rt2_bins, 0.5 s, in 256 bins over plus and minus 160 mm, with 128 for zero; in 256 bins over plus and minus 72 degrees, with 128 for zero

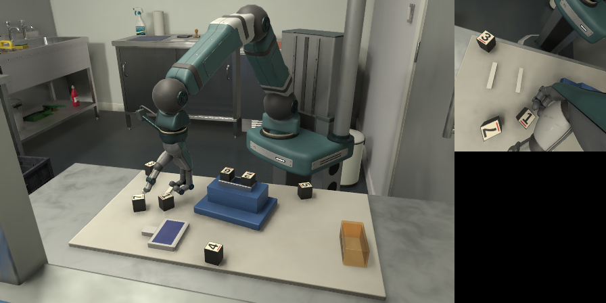R 600 156 879, 60 4 -80, -80 -6 -60, 53, tips 15 0 124, 23 67 95, 5 69 100. Base. Camera 915 849 1321, -54 -73 -41, -80 60 -2

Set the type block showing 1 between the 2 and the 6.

0 131 128 111 128 128 128 115 128 128 128 128 128 128 128 128 128 128 128 128
